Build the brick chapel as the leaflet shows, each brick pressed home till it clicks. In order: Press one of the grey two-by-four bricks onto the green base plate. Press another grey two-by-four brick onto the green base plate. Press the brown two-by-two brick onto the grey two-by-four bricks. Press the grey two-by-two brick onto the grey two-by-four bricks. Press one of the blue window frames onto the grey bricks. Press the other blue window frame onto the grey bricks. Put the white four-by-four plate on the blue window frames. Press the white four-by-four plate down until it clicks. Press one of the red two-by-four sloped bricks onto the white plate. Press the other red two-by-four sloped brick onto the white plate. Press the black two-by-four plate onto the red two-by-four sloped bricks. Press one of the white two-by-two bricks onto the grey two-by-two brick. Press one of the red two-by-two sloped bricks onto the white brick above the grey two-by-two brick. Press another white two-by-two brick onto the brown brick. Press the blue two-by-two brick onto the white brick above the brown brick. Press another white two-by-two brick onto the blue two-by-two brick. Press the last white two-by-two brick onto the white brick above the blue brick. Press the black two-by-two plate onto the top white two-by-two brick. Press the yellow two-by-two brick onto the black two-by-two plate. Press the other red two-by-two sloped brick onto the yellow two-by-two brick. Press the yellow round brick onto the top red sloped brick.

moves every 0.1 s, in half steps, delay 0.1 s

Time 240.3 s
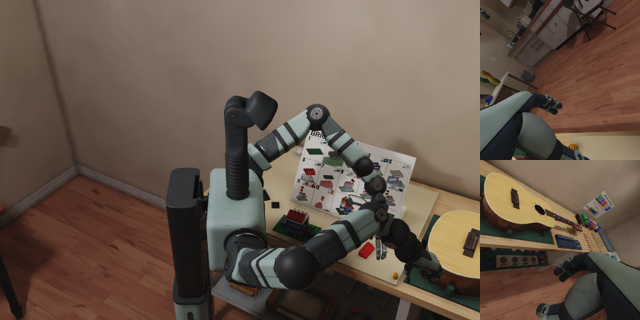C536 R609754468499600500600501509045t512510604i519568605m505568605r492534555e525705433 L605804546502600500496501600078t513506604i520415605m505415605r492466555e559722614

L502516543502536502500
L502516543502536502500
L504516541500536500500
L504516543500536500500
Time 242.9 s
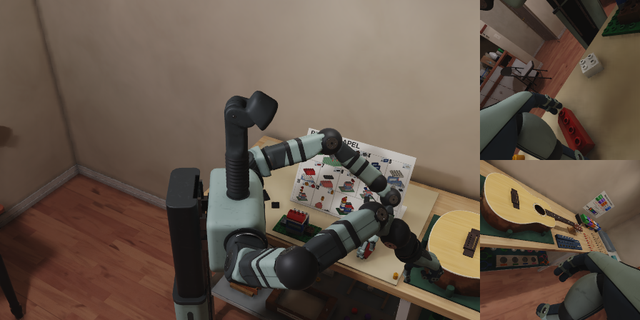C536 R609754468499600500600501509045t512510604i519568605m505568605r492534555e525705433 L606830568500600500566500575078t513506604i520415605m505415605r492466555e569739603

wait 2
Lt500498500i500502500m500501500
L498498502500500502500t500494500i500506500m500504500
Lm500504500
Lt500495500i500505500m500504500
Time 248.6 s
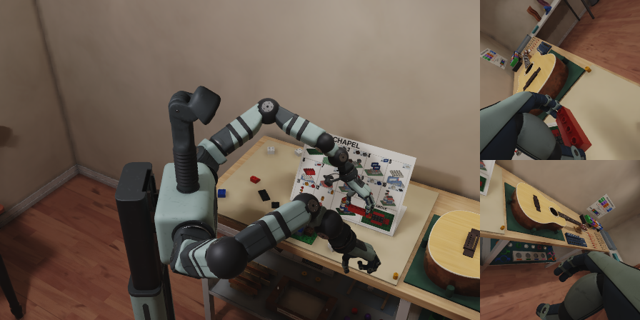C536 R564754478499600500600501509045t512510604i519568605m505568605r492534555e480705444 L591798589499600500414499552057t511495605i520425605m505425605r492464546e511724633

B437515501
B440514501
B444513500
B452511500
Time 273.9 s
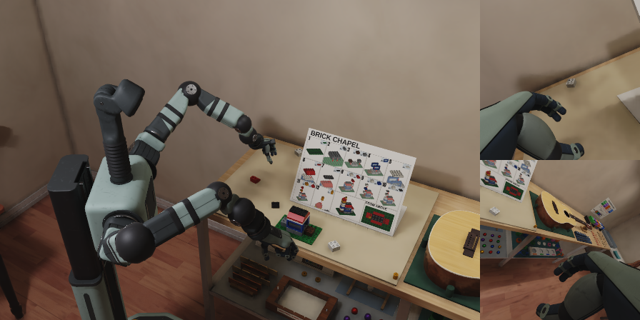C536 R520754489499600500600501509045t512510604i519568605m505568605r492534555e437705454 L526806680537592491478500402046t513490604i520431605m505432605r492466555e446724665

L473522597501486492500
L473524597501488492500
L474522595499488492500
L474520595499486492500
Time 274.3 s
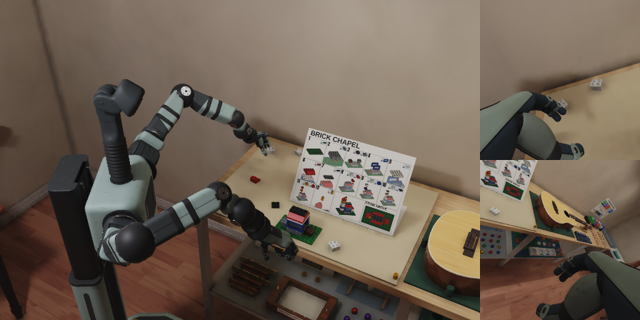C536 R520754489499600500600501509045t512510604i519568605m505568605r492534555e437705454 L521811702544590495488500401046t513490604i520431605m505432605r492466555e439731672

L473522597499486494500
L476524595501488492500
L476526589501488492500
L490524555
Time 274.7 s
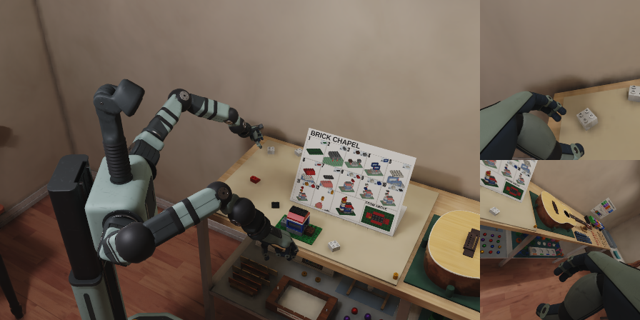C536 R520754489499600500600501509045t512510604i519568605m505568605r492534555e437705454 L516817724549587499498500400046t513490604i520431605m505432605r492466555e438739675

L503520521500498498500
L506510503
hold
hold
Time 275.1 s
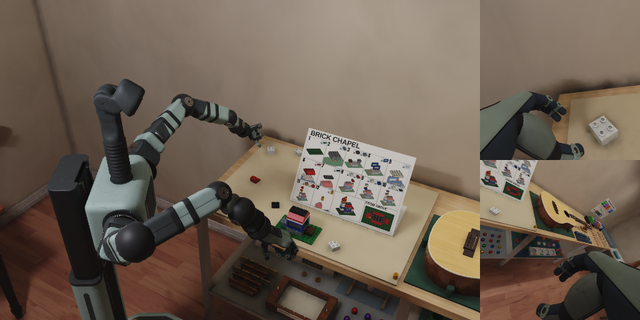C536 R521754489499600500600501509045t512510604i519568605m505568605r492534555e437705454 L516821729550587500500500400046t513490604i520431605m505432605r492466555e440742674

hold
hold
hold
hold
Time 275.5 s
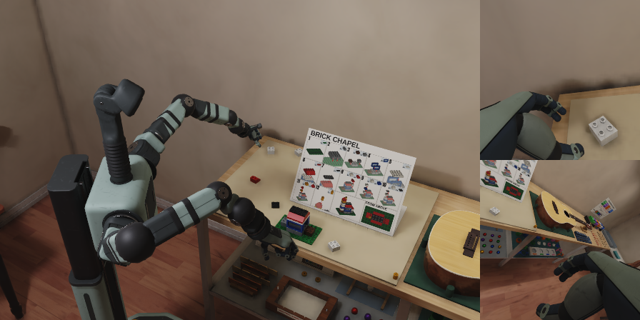C536 R520754489499600500600501509045t512510604i519568605m505568605r492534555e437705454 L516821729550587500500500400046t513490604i520431605m505432605r492466555e440742674

L499496496
hold
hold
hold
L509502495
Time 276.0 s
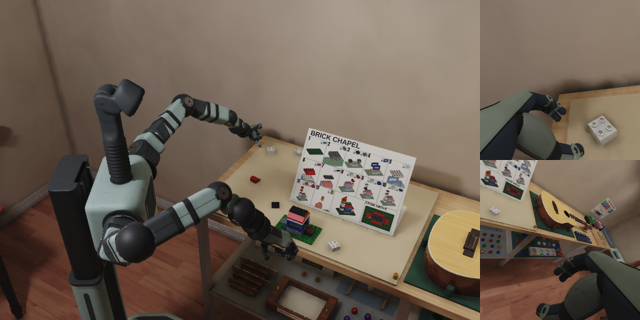C536 R520754489499600500600501509045t512510604i519568605m505568605r492534555e437705454 L516820729550587500500500400046t513490604i520431605m505432605r492466555e440742674

L523508493500502500500
L539516494
L546522493500504500500
L537526493
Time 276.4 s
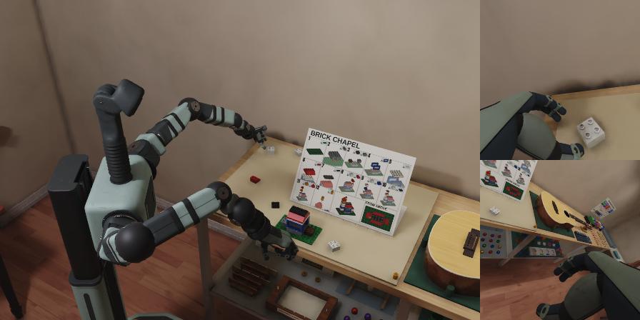C536 R520754489499600500600501509045t512510604i519568605m505568605r492534555e437705454 L524824728550587499498500400046t513490604i520431605m505432605r492466555e449746670

L527526496500502498500
L517520496
L509514497
L502506498
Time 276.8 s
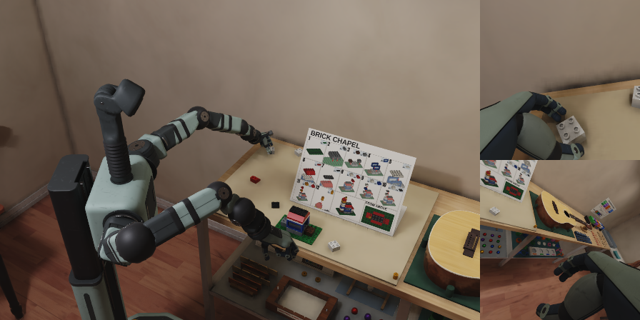C536 R520754489499600500600501509045t512510604i519568605m505568605r492534555e436705454 L529830727550587498497500400046t513490604i520431605m505432605r492466555e455752667

hold
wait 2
Lt500496500i500504500m500503500
Lt500495500i500505500m500505500
Lt500495500i500505500m500505500
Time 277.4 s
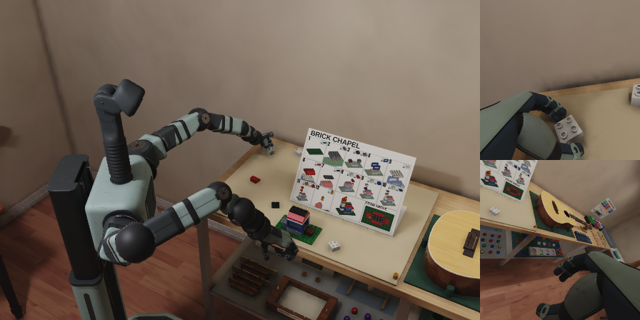C536 R520754489499600500600501509045t512510604i519568605m505568605r492534555e437705454 L529830727550587498497500400040t513487604i520434605m505434605r492466555e455753667

L496498497t500496500i500505500m500505500
Lt500496500i500505500m500505500
L498494498t500496500i500505500m500505500
L498480498t500496500i500505500m500505500
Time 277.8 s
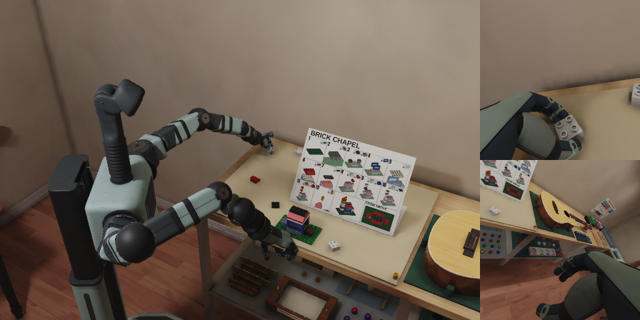C536 R520754489499600500600501509045t512510604i519568605m505568605r492534555e437705454 L529830727550586499497500400030t513483604i520440605m505440605r492466555e455753667

L497466491t500501500i500505500m500501500
L497456467500504500500t500494499i499503499m500503499
L499454439500508500500t501481495i499507498m499508497r500500498
L499466415500510500500t503470490i498512496m499513495
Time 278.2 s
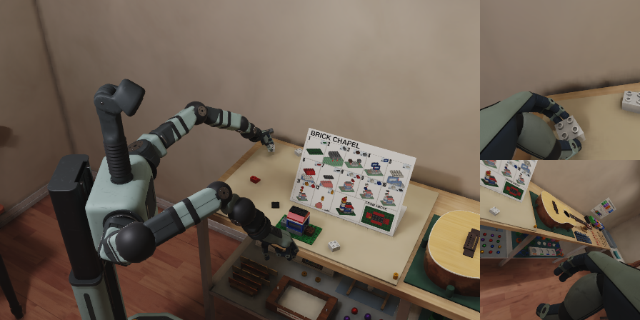C536 R520754489499600500600501509045t512510604i519568605m505568605r492534555e437705454 L529822721550586497494500400028t513482604i520442605m505442605r492466555e451743669

L501482399500512500500t503470489i498514495m499514494r500500497
L502488395500514500500t503470489i498516495m500515494e488472502
L502488393500514500500r500500498e494478499
L500490393500514500500r500500498
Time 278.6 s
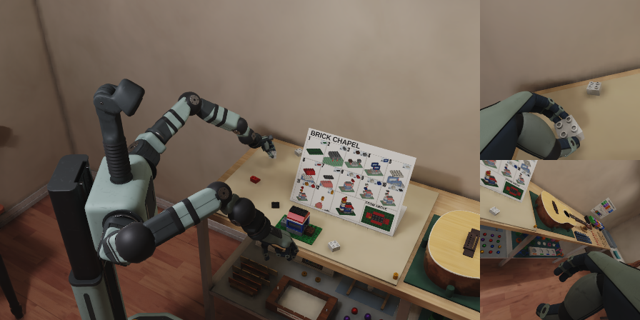C536 R520754489499600500600501509045t512510604i519568605m505568605r492534555e437705454 L530819698550586492484500401026t513481604i520442605m506442605r492466552e447736669

L500490391500514500500r500500498
L502488393500514500500
L502488393500514502500r500500498
L502488393500514502500
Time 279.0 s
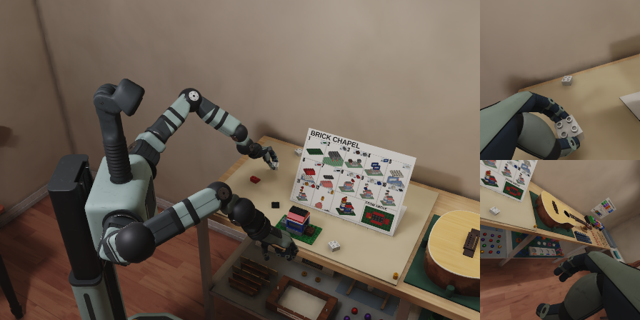C536 R520754489499600500600501509045t512510604i519568605m505568605r492534555e437705454 L530817674548587487474500403026t513481604i520443605m506442605r492466550e450730665

L502488393500514500500
L500490393498512500500r500499498
L500490391500514500500
L502490391500514500500
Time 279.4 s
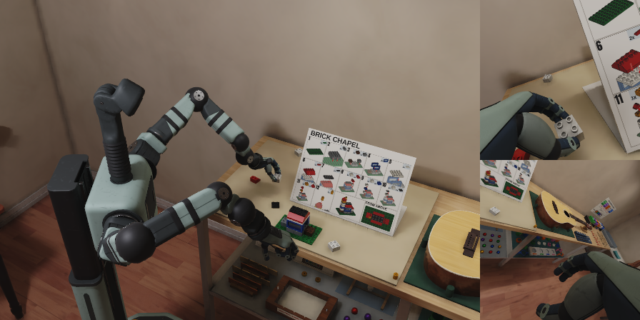C536 R520754489499600500600501509045t512510604i519568605m505568605r492534555e437705454 L531815650547587482464500407026t513481604i520443605m506442605r492465547e457726657

L502488393500514500500e538488449
L502488393500514500500r499499500e539492445
L502488395500514500500
L502490395498514500500
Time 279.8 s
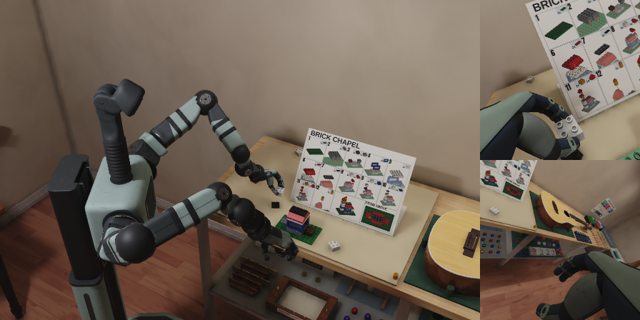C536 R520754488499600500600501509045t512510604i519568605m505568605r492534555e437705454 L532812626545587478455501411026t513481604i520443605m506443605r491464547e466723644

L502494395498514500500
L505512416500510500500
L509532443500506500500
L508536471500504500500
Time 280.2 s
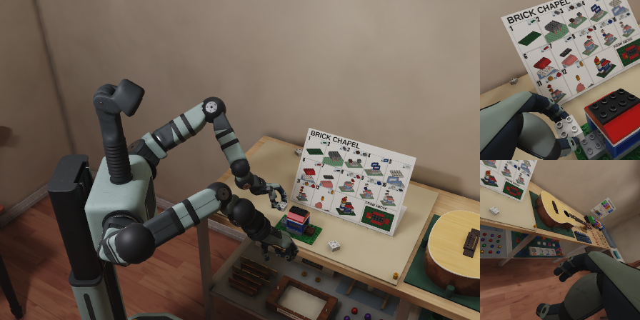C536 R520754488499600500600501509045t512510604i519568605m505568605r492534555e437705454 L533814608543587474448500414026t513481604i520443605m506443605r491464547e472723633

L506530489
L502516500
hold
hold
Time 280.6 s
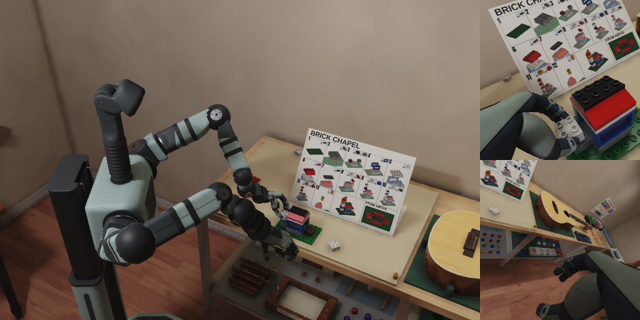C536 R521754488499600500600501509045t512510604i519568605m505568605r492534555e437705453 L534820606542587474447500415026t513481604i520443605m506443605r491464547e475728629

hold
hold
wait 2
L497500504
hold
